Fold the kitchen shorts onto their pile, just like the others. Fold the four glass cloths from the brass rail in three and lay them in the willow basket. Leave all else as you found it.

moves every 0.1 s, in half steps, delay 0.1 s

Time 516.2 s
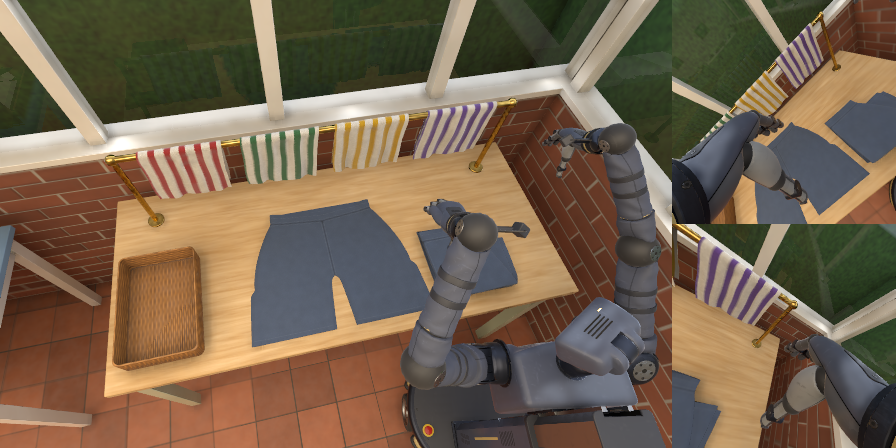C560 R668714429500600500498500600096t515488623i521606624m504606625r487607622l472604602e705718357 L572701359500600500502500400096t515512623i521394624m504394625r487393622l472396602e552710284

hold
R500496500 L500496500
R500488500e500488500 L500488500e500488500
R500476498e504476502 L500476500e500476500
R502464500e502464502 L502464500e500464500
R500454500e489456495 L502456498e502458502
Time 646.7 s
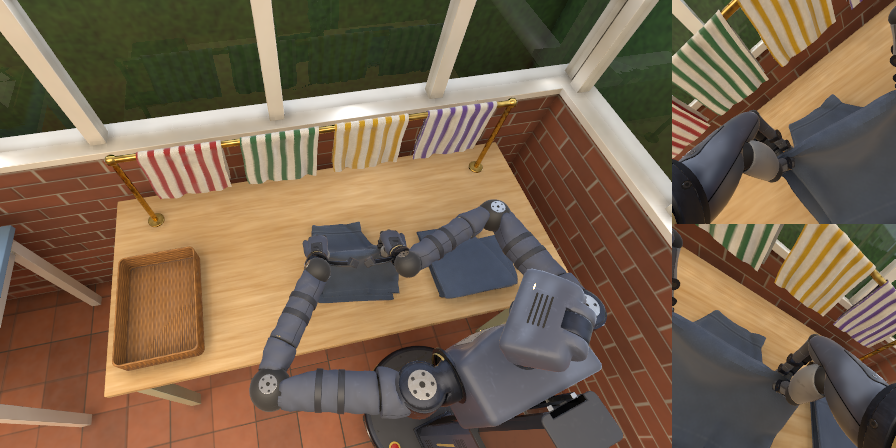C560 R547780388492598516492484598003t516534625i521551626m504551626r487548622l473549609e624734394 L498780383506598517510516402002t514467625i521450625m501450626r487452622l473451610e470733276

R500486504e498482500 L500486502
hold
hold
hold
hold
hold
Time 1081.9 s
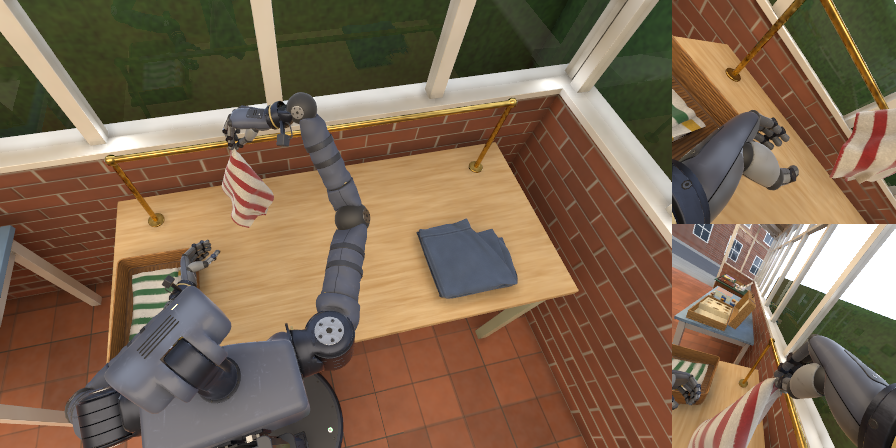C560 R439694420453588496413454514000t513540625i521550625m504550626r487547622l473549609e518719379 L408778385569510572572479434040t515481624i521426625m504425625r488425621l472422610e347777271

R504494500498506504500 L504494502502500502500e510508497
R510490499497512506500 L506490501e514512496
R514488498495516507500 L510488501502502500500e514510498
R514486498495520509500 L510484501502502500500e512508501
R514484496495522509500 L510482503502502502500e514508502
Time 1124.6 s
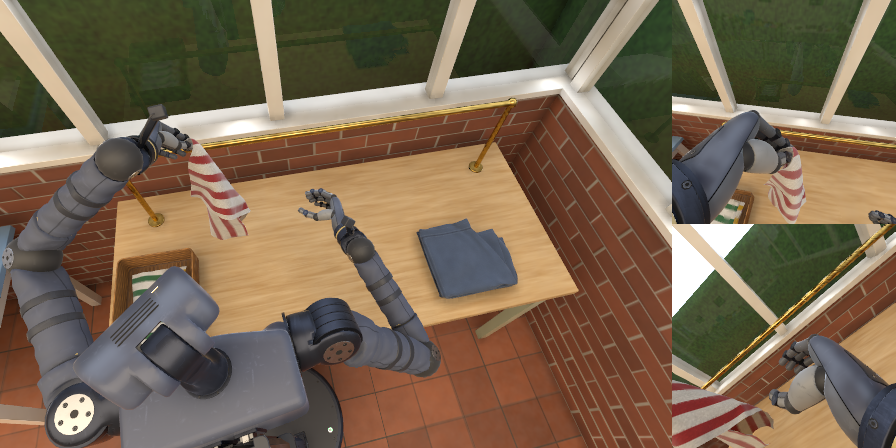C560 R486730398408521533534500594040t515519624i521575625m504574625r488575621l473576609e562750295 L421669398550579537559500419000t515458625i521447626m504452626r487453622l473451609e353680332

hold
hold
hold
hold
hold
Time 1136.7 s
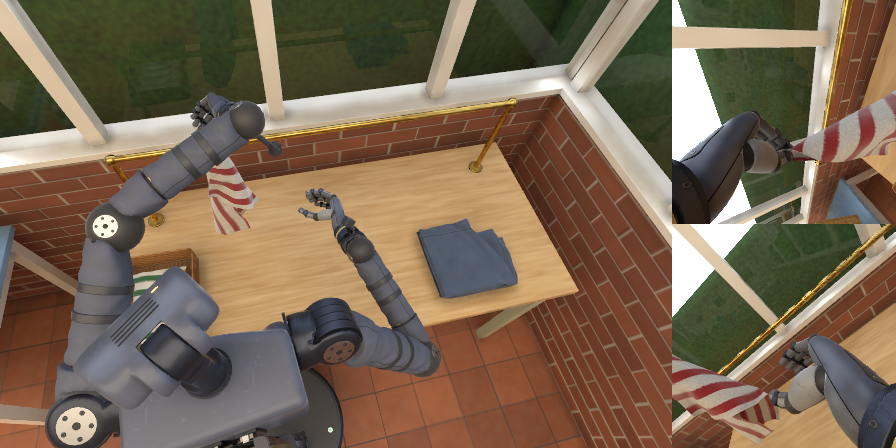C560 R486730398408521533534500594040t515519624i521575625m504574625r488575621l473576609e562750295 L428673412423564502493494400000t515457624i521447626m504452626r487453622l473451609e404655336

hold
hold
hold
hold
hold
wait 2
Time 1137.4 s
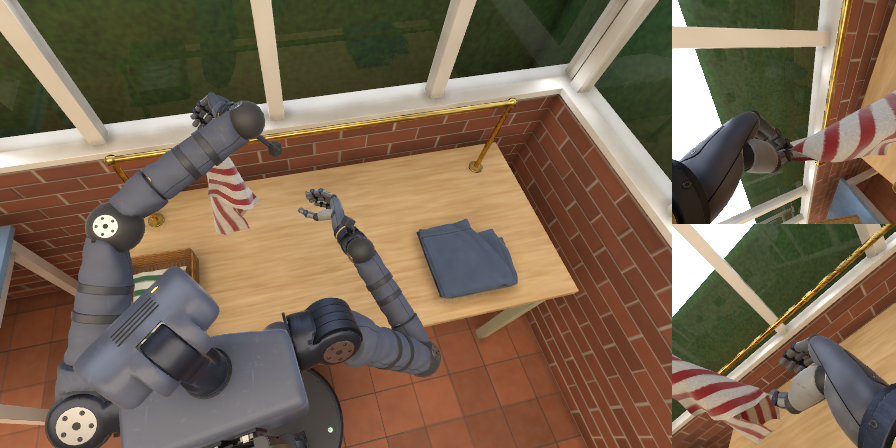C560 R486730398408521533534500594040t515519624i521575625m504574625r488575621l473576609e562750295 L428673412423564502493494400000t515457624i521447626m504452626r487453622l473451609e404655336

hold
hold
hold
hold
hold
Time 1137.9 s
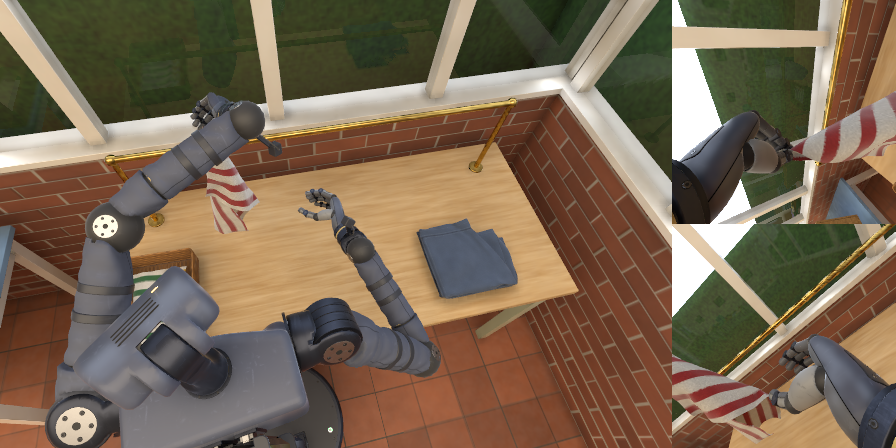C560 R486730398408521533534500594040t515519624i521575625m504574625r488575621l473576609e562750295 L428673412423564502493494400000t515457624i521447626m504452626r487453622l473451609e404655336

hold
hold
hold
hold
hold
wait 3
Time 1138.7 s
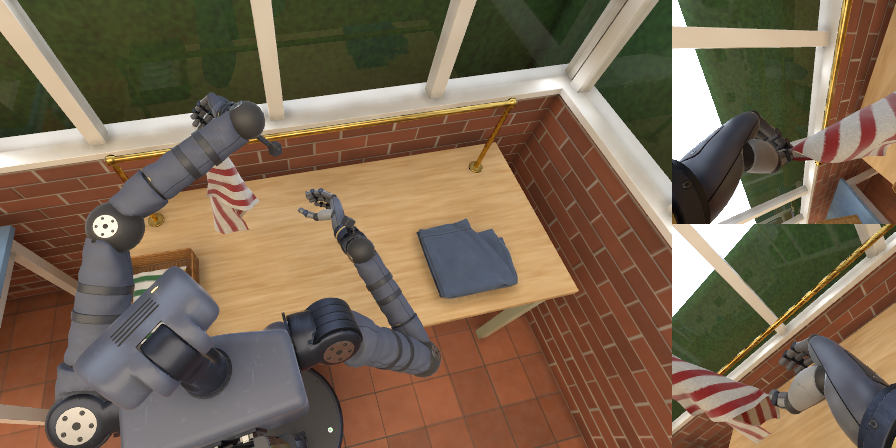C560 R486730398408521533534500594040t515519624i521575625m504574625r488575621l473576609e562750295 L428673412423564502493494400000t515457624i521447626m504452626r487453622l473451609e404655336

hold
hold
hold
hold
hold
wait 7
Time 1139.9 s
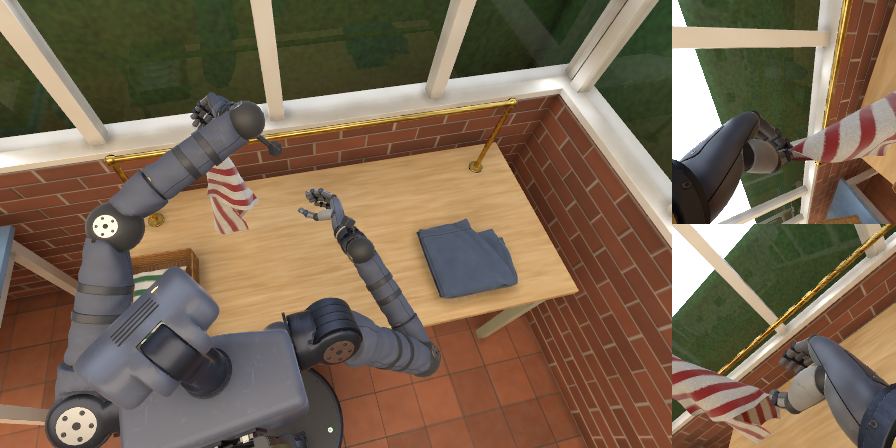C560 R486730398408521533534500594040t515519624i521575625m504574625r488575621l473576609e562750295 L428673412423564502493494400000t515457624i521447626m504452626r487453622l473451609e404655336

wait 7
R500500500500498500500 L500500498500504500500
R498500502 L502500496500508500500
R498500502500498500500 L501500494500514500500
R498500504500498500500 L501500492500520500500e461486495
R498502504500496500500 L501500488500524500500e453484494
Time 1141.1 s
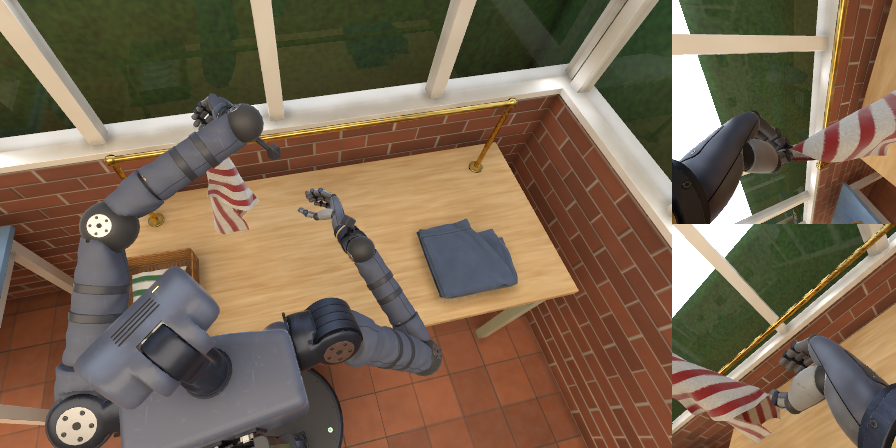C560 R486730399407521532532500595040t515519624i521575625m504574625r488575621l473576609e563749296 L428673412424564510483495402000t515457624i521447626m504452626r487453622l473451609e398654335

R498500504500496502500 L500500486500526500500e451490494
R499502506500496502500 L501502488500528500500e449496496
R499502506500496502500 L501502490500528500500
R499502506500496500500 L501502490498528500500
R499502506500496500500 L501502488498528500500
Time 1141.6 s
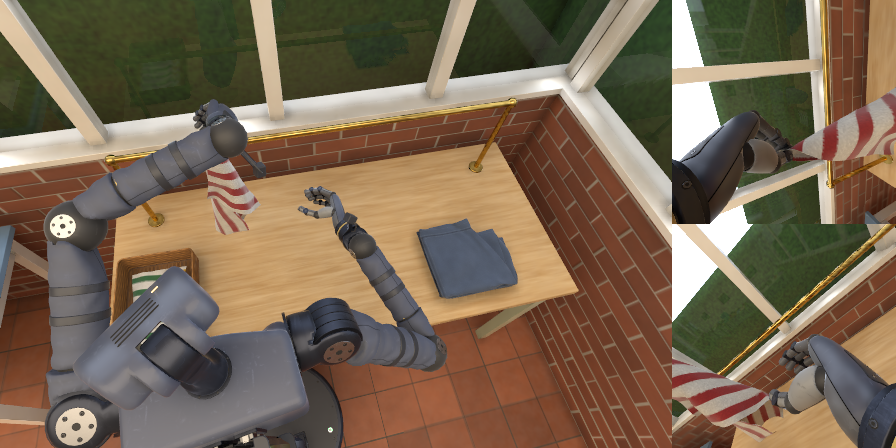C560 R486730400406519528529500596040t515519624i521575625m504574625r488575621l473576609e566745299 L429674409428564529458494409000t515457624i521447626m504452626r487453622l473451609e385653334

R499500506500496502500 L503500488500528498500
R499500506500496502500 L501500488500528498500
R499500506500496502500 L501500488500528500500
R498502504500496500500 L501500490500526500500
R498502504500496500500 L499502490500526500500
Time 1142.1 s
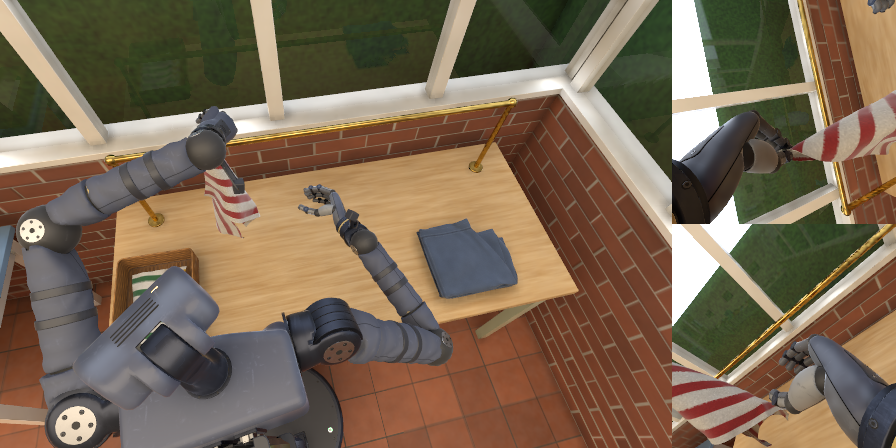C560 R486730402405518525525500597040t515519624i521575625m504574625r488575621l473576609e569741302 L430674407437564545438494421000t515457624i521447626m504452626r487453622l473451609e373655332

R499502506500496502500 L499502490500528500500
R499500506500496502500 L501502488500528500500e460510489
R497500506500496500500 L501500488498528500500e462510488
R499502506500496502500 L499500490498528500500e465514490
R499502506502494502500 L499502490500528498500
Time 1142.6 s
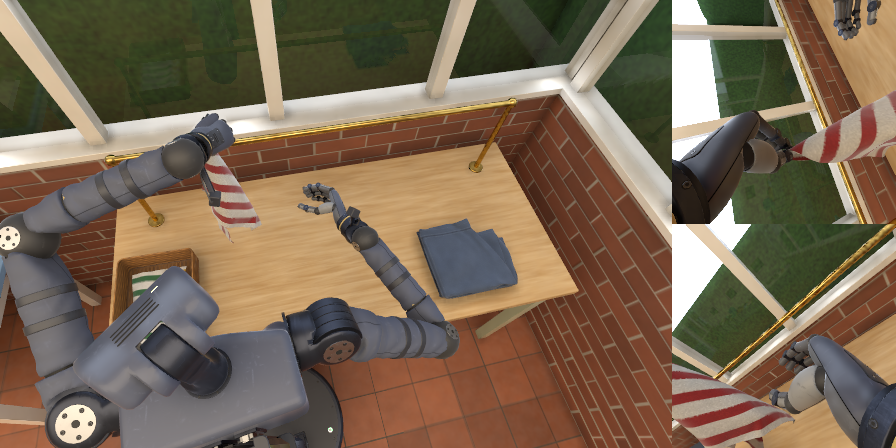C560 R485731403404517521522500598040t515519624i521575625m504574625r488575621l473576609e572736305 L430674405451564559420494440000t515457624i521447626m504452626r487453622l473451609e363658330

R498502504 L501502490500528498500e468530498
R497502504500496500500 L501500490500528500500e472532499
R497502504498496502500 L499502490500528500500e471526495
R497500506500496502500 L499502490500528500500
R497500506500496500500 L499500490500528500500
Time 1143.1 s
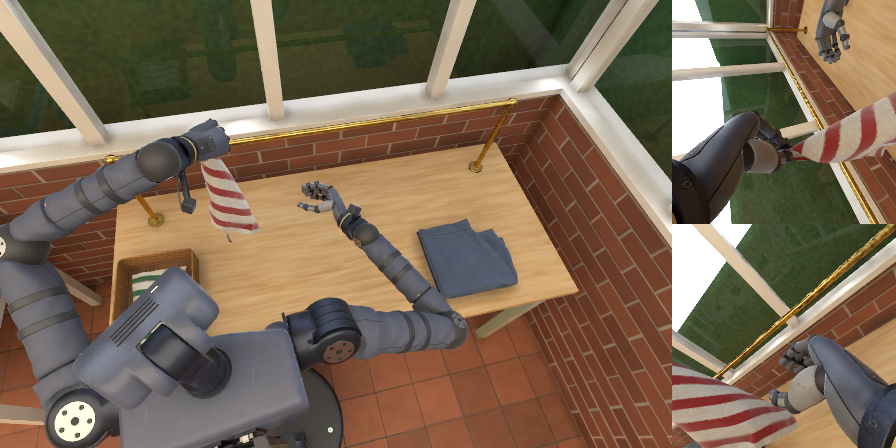C560 R484731405403515517517500599040t515519624i521575625m504574625r488575621l473576609e576728310 L431674402470564571406495465000t515457624i521448626m504452626r487453622l473451609e355665329

R499502506500496500500 L499502490498528500500
R497502504500494502500 L499500492500528500500
R497502504 L499502492500528500500
R497500506500496500500 L499502492500528500500
R497500506500496502500 L499502492498528500500
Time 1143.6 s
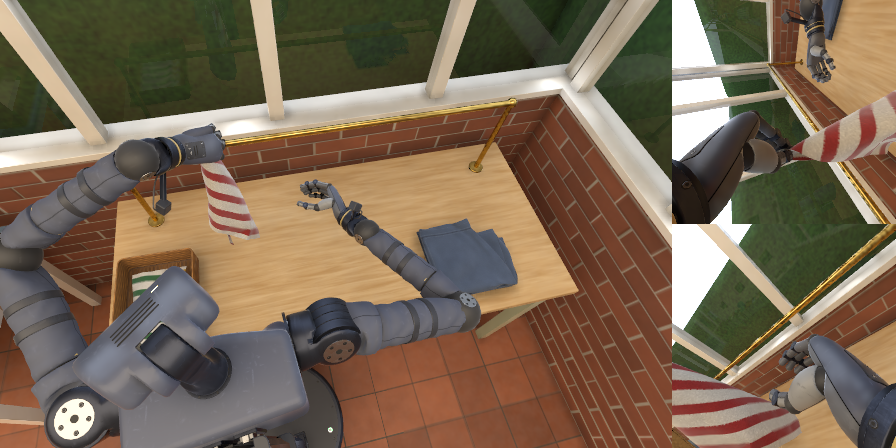C560 R484731406402515513513500599040t515519624i521575625m504574625r488575621l473576609e580715317 L432675400489564576401494491000t515457624i521448626m504452626r487453622l473451609e350671327

R497502504500496502500 L499500492500528498500
R497502504500496502500 L499502492500528500500
R495500507500496500500 L499500492500528500500
R497500506500496500500 L499500492500528500500
R498502504500496502500 L499502492500528500500
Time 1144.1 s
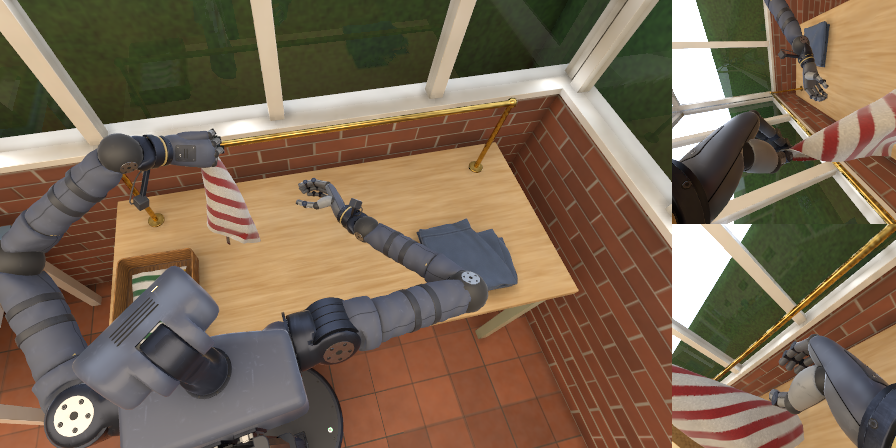C560 R482732407401514509509500600040t515519624i521575625m504574625r488575621l473576609e580704324 L433675398507564577401494514000t515457624i521448626m504452626r487453622l473451609e348678328

R497502504500496502500 L499502492498528500500
R495500505500496500500 L501502492498530500500
R497502506500496500500 L501500492500528500500
R497502506500494502500 L501502492500528500500
R495502505 L501502494500528500500e509508507
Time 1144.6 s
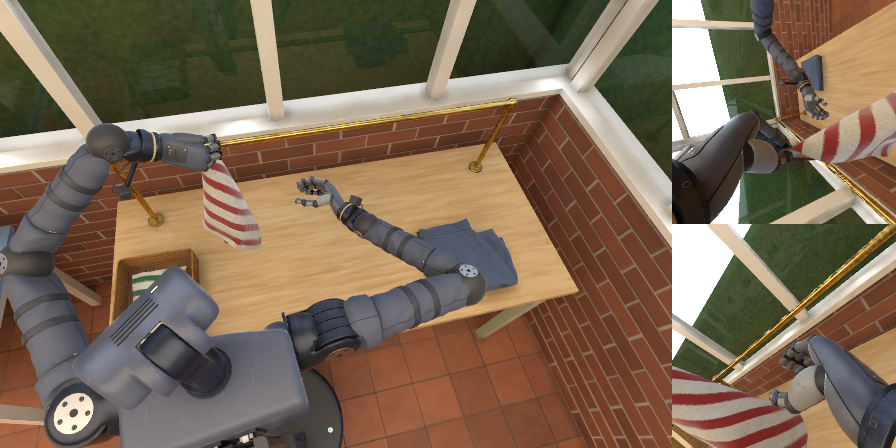C560 R482732409401512505505500600040t515519624i521575625m504574625r488575621l473576609e579704327 L433675395529564571409495542000t515457624i521448626m504452625r487453622l473451609e349683330

R495502505500496500500 L499502494500528500500
R495502505500496500500 L499500494500528500500
R493500505500496502500 L499500494500528500500
R493502505500496502500 L501502494500528502500
R495500505500496500500 L501502494500528502500
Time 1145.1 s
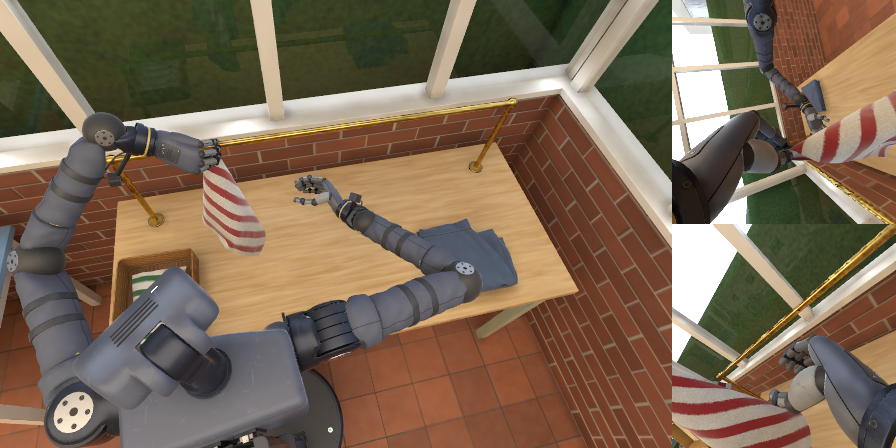C560 R480733410401511501501500600040t515519624i521575625m504574625r488575621l473576609e578706329 L434676394547564561424494564000t515457624i521448626m504452625r487453622l473451609e353685333

R495500505500496500500 L501500494498528500500
R493500505500496502500 L499502494498528500500e519490510
R493502505500496502500 L499502494500528500500
R493502505500496500500 L501500494500528500500
R492500503500496500500 L503500494500528500500
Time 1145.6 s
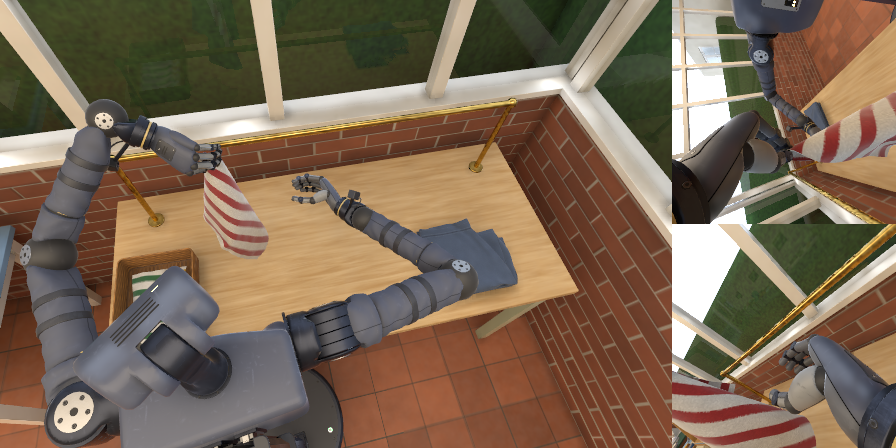C560 R478733411401510497497500600040t515519624i521575625m504574625r488575621l473576609e577708332 L435676391561564547443495582000t515457624i521448626m504452625r487453622l473451609e359684336

R493500505500496502500 L502500496500528500500
R493502505500496502500 L502500496500526500500
R492502503500496500500 L502502496500524502500
R494500503500496500500 L501502494500522502500
R496500502 L502500496500516500500
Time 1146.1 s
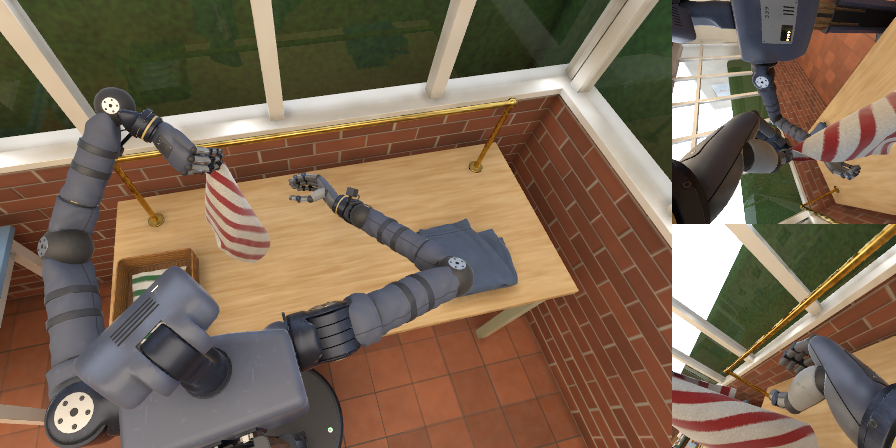C560 R476733412401509494494500600040t515519624i521575625m504574625r488575621l473576609e575709334 L435677390570564532462495592000t515457624i521448626m504452625r487453622l473451609e367682339

R496500502 L502500498500512500500
R498500500500498500500 L500500498
hold
hold
hold
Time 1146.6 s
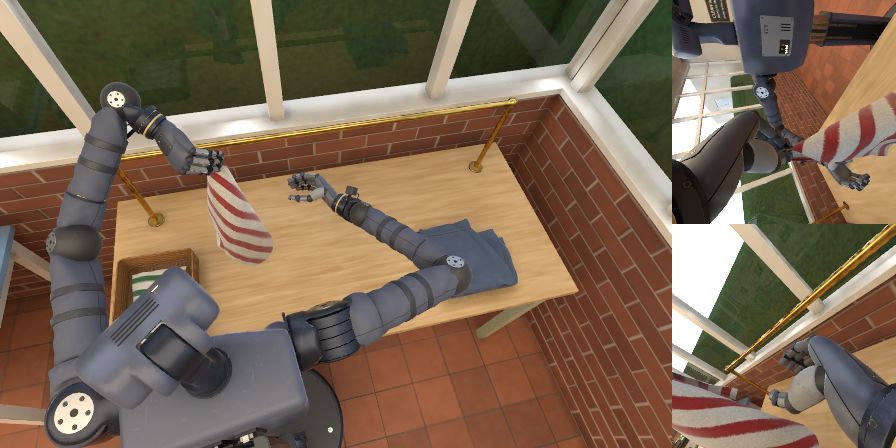C560 R476734413401509492492500600040t515519624i521575625m504574625r488575621l473576609e575709334 L436677389572564527469495595000t515457624i521448626m504452625r487453622l473451609e370681340

hold
hold
hold
hold
hold
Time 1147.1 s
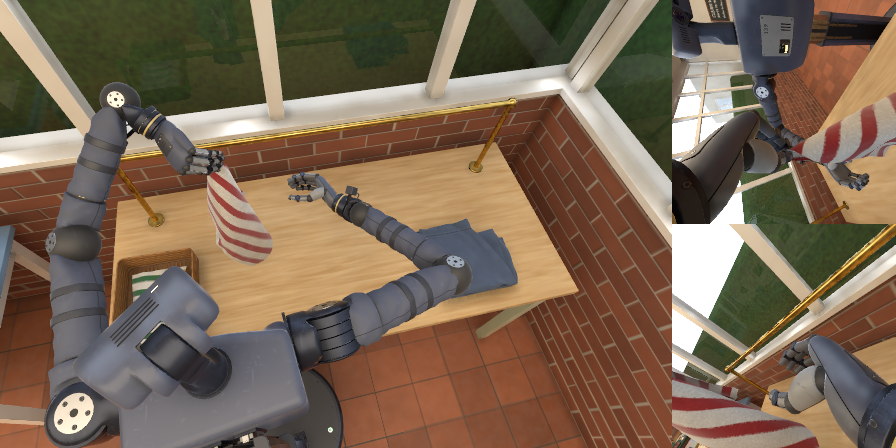C560 R476733413401509492492500600040t515519624i521575625m504574625r488575621l473576609e575709334 L436677389572564527469495595000t515457624i521448626m504452625r487453622l473451609e370681340

hold
hold
hold
hold
hold
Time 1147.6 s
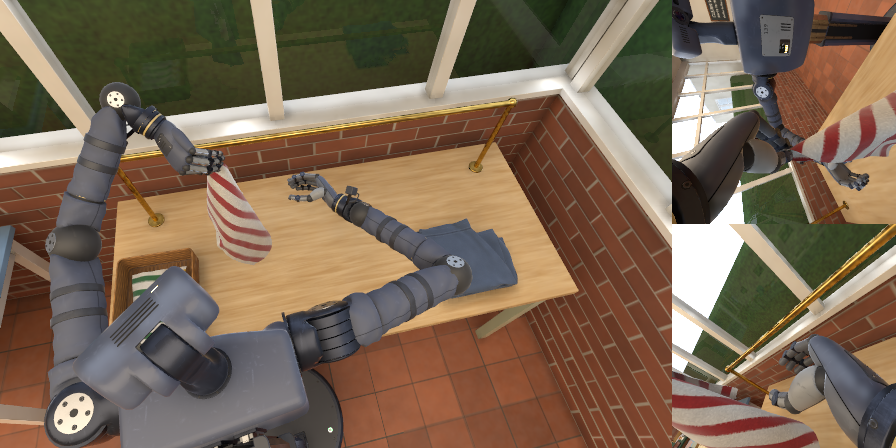C560 R476733413401509492492500600040t515519624i521575625m504574625r488575621l473576609e575709334 L436677389572564527469495595000t515457624i521448626m504452625r487453622l473451609e370681340

hold
hold
hold
hold
hold
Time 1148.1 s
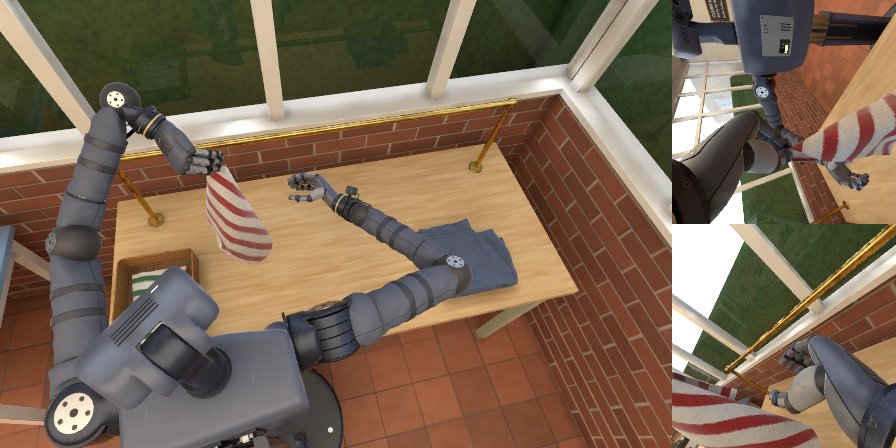C560 R476733413401509492492500600040t515519624i521575625m504574625r488575621l473576609e575709334 L436677389572564527469495595000t515457624i521448626m504452625r487453622l473451609e370681340

hold
hold
hold
hold
hold
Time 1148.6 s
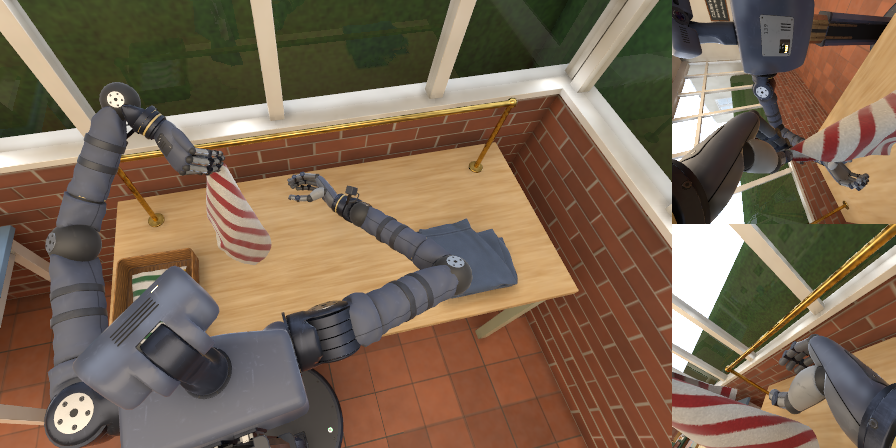C560 R476733413401509492492500600040t515519624i521575625m504574625r488575621l473576609e575709334 L436677389572564527469495595000t515457624i521448626m504452625r487453622l473451609e370681340

hold
hold
hold
hold
hold
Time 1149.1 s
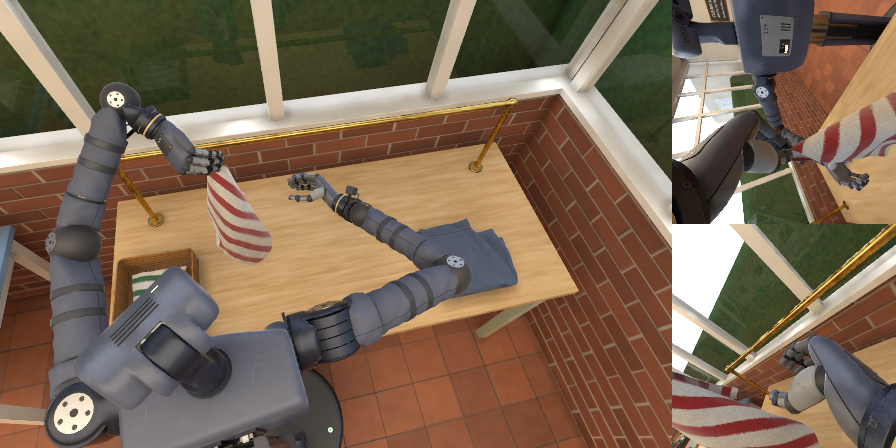C560 R476733413401509492492500600040t515519624i521575625m504574625r488575621l473576609e575709334 L436677389572564527469495595000t515457624i521448626m504452625r487453622l473451609e370681340

hold
hold
hold
hold
hold
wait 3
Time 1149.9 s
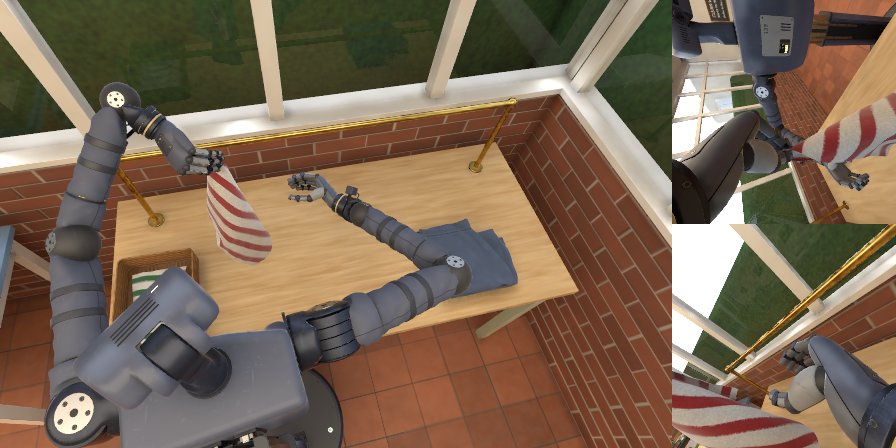C560 R476733413401509492492500600040t515519624i521575625m504574625r488575621l473576609e575709334 L436677389572564527469495595000t515457624i521448626m504452625r487453622l473451609e370681340

hold
hold
hold
hold
hold
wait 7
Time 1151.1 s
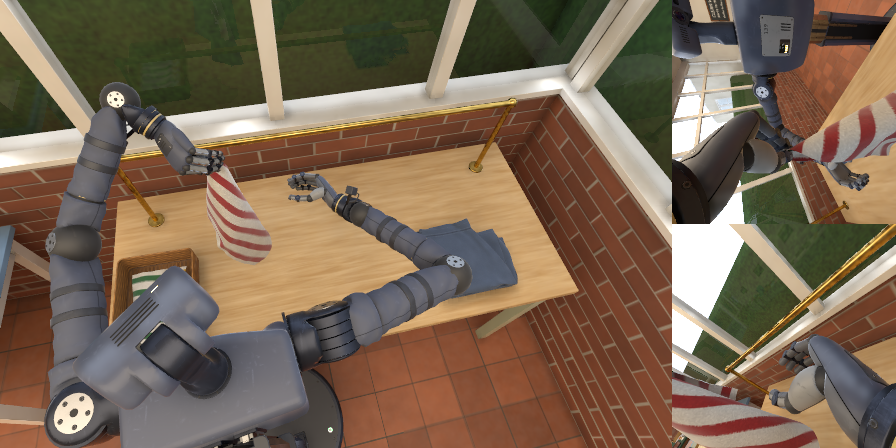C560 R476733413401509492492500600040t515519624i521575625m504574625r488575621l473576609e575709334 L436677389572564527469495595000t515457624i521448626m504452625r487453622l473451609e370681340

hold
hold
hold
hold
hold
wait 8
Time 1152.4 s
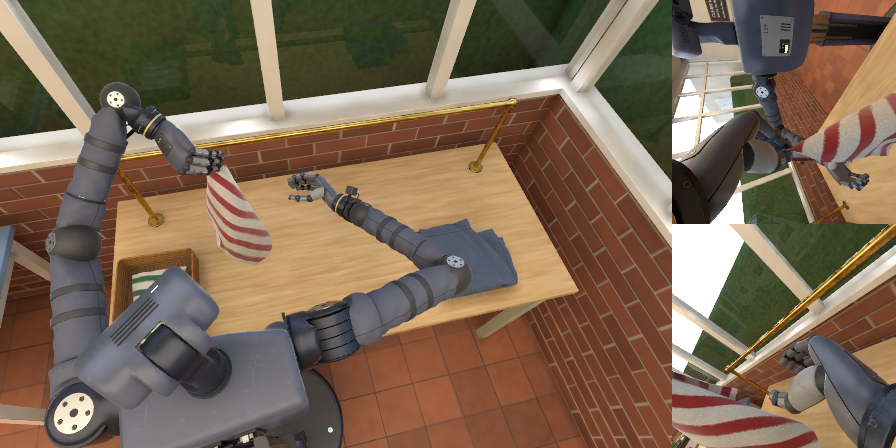C560 R476733413401509492492500600040t515519624i521575625m504574625r488575621l473576609e575709334 L436677389572564527469495595000t515457624i521448626m504452625r487453622l473451609e370681340

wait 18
R492496501500498502500t500504500i500497500m500496500r500497500l500498500
R484494502500494502500i500499500m500499500r500496500l500496500
R474494503500492502500t501510498i500495499m500497499l500497500
R468492502498488502500t500502500i500499500m500499500
R460490501498484502500t500508498i500496499m500497499
R456488501498484502500t499497501i500500501m500499501
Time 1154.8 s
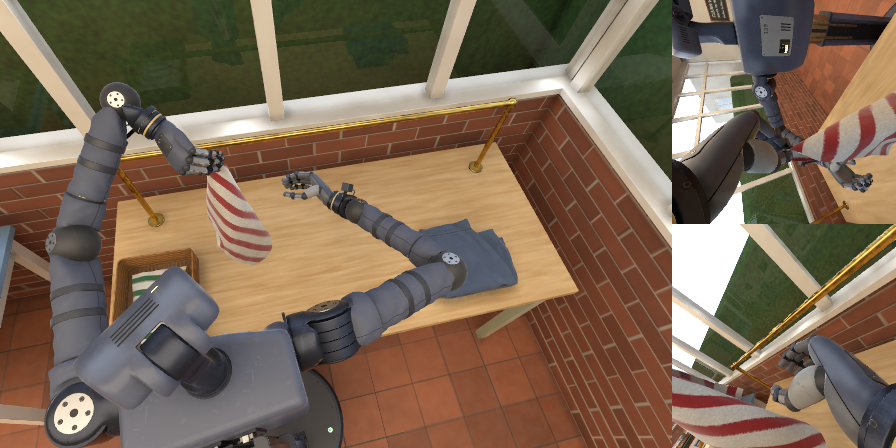C560 R468731413402506483483500598029t515526624i521571625m504571625r488571621l473573609e571711340 L436677389572564527469495595000t515457624i521448626m504452625r487453622l473451609e370681340

R454490500498484504500m500499500
R455490495500482504500
R455492495500482504500
R455492495498482504500
R455494491498484502500
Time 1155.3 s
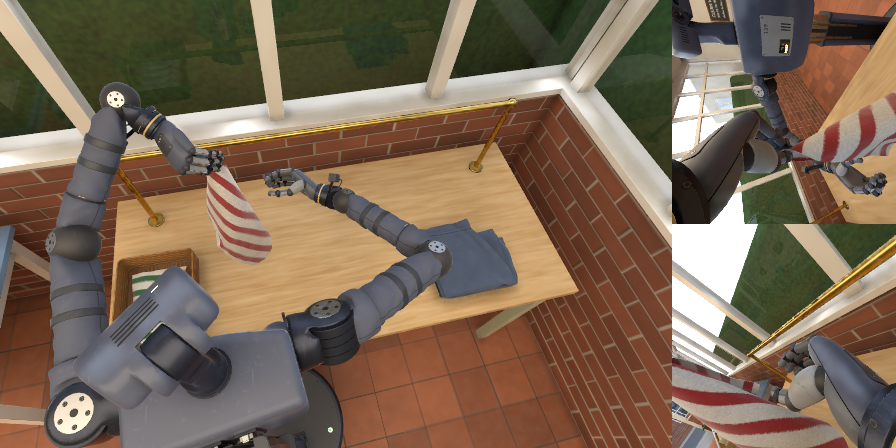C560 R456729411406502467467500594031t515524624i521571626m504570625r488571621l473573609e564714349 L436677389572564527469494595000t515457624i521448626m504452625r487453622l473451609e370681340

R455496491500488502500
R456496487500492502500
R458496485498494502500
R459496481500494500500
R459496479500494500500
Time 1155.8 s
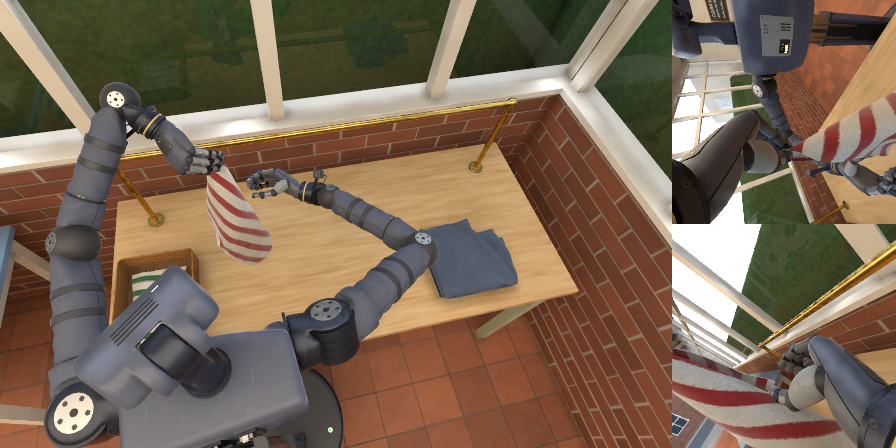C560 R446728408409501459459500591031t515524624i521571626m504570625r488571621l473573609e558716354 L436677389572564527469495595000t515457624i521448626m504452625r487453622l473451609e370681340

R463498480500496502500
R468498482500496502500
R476498485
R484498488500498500500
R493500493
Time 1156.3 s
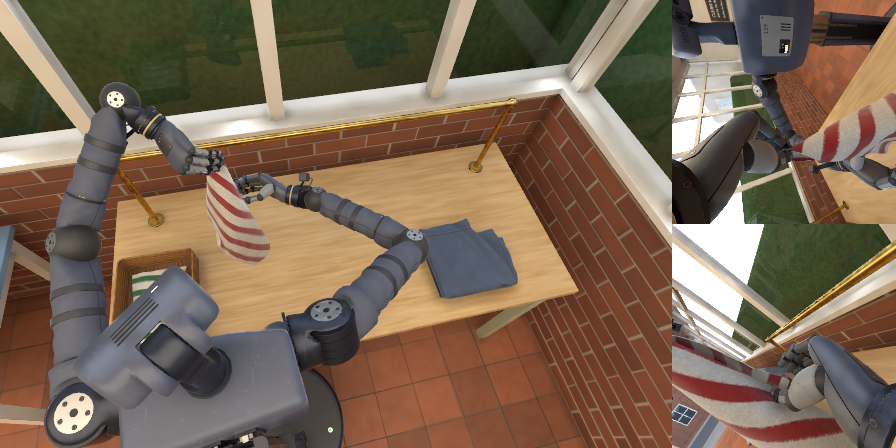C560 R438727404410500456456500590031t515524624i521571626m504570625r488571621l473573609e555718357 L436677389572564527469495595000t515457624i521448626m504452625r487453622l473451609e370681340

hold
hold
hold
hold
hold
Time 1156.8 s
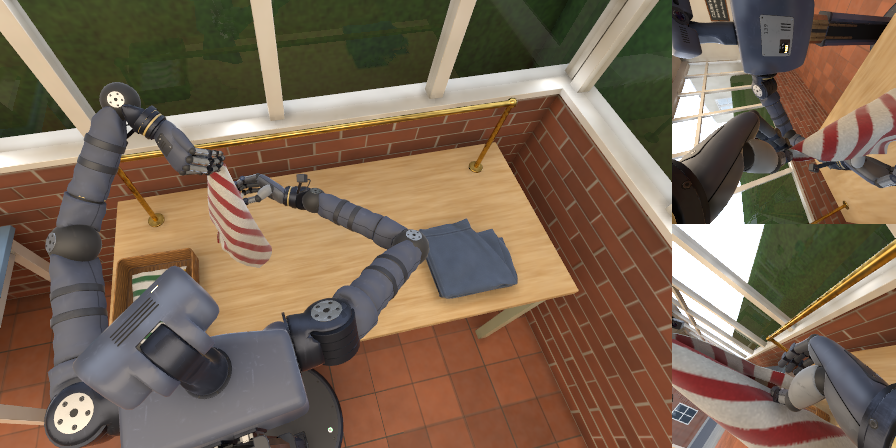C560 R437727403410500456456500590032t515524624i521571626m504570625r488571621l473573609e554718357 L436677389572564527469495595000t515457624i521448626m504452625r487453622l473451609e370681340

hold
hold
hold
hold
hold
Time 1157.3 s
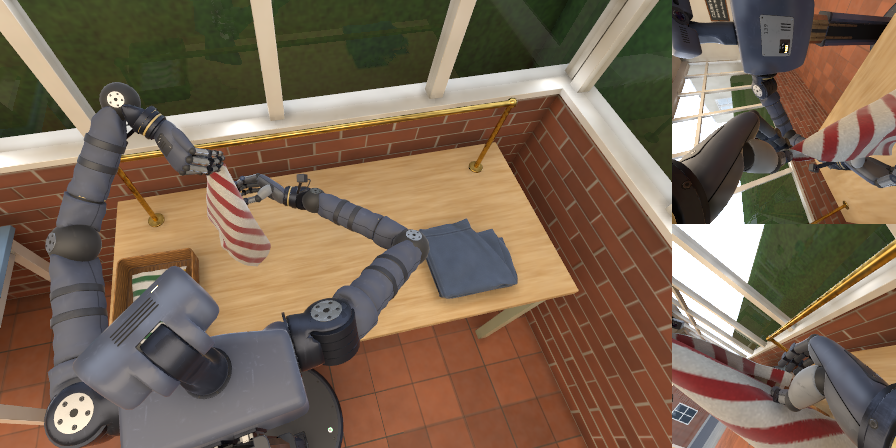C560 R437727403410500456456500590032t515524624i521571626m504570625r488571621l473573609e554718357 L436677389572564527469495595000t515457624i521448626m504452625r487453622l473451609e370681340

hold
hold
hold
hold
hold
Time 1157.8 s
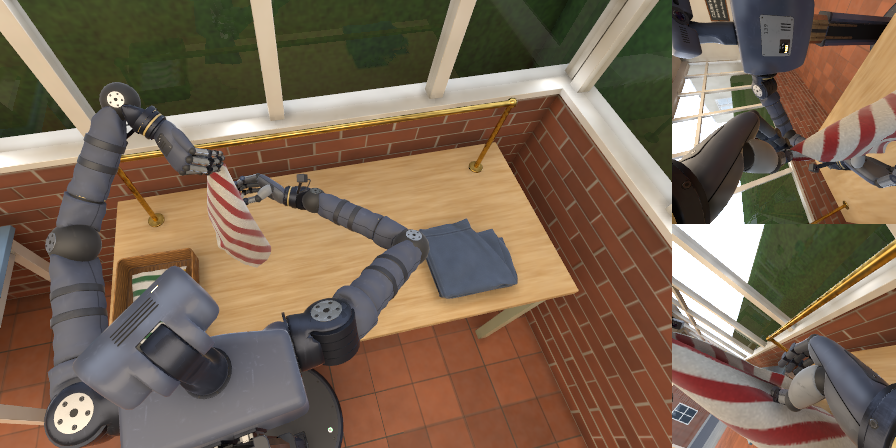C560 R437727403410500456456500590032t515524624i521571626m504570625r488571621l473573609e554718357 L436677389572564527469495595000t515457624i521448626m504452625r487453622l473451609e370681340

hold
hold
hold
hold
hold
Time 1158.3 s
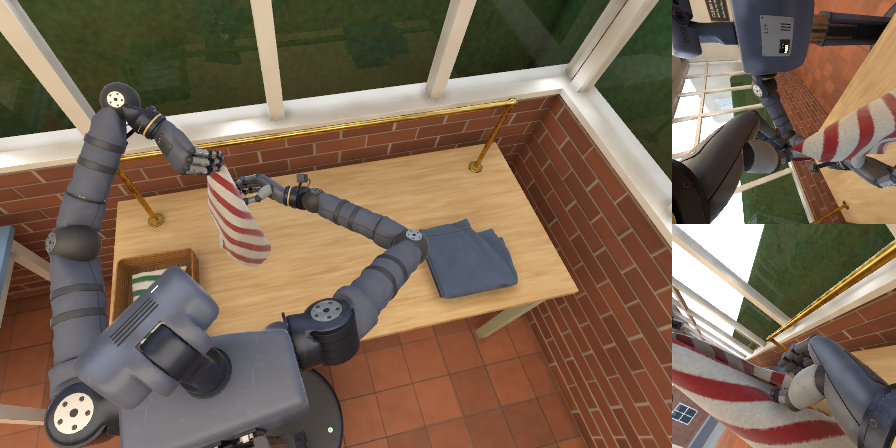C560 R437727403410500456456500590032t515524624i521571626m504570625r488571621l473573609e554718357 L436677389572564527469495595000t515457624i521448626m504452625r487453622l473451609e370681340

hold
hold
hold
hold
hold
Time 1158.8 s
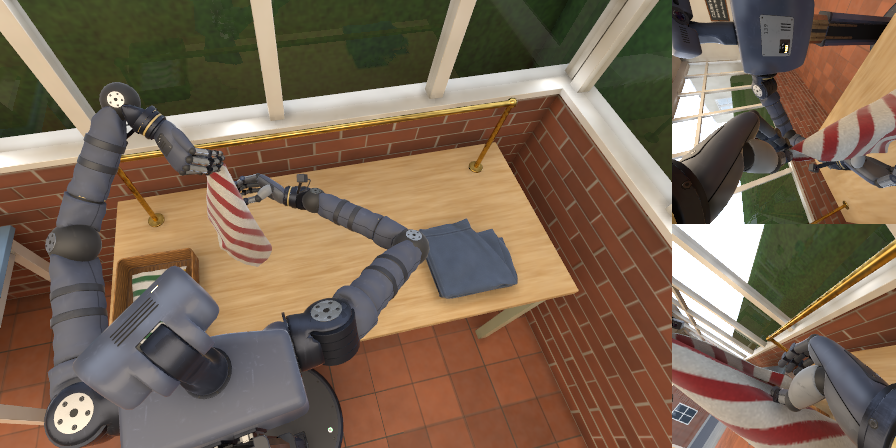C560 R437727403410500456456500590032t515524624i521571626m504570625r488571621l473573609e554718357 L436677389572564527469495595000t515457624i521448626m504452625r487453622l473451609e370681340

hold
hold
hold
hold
hold
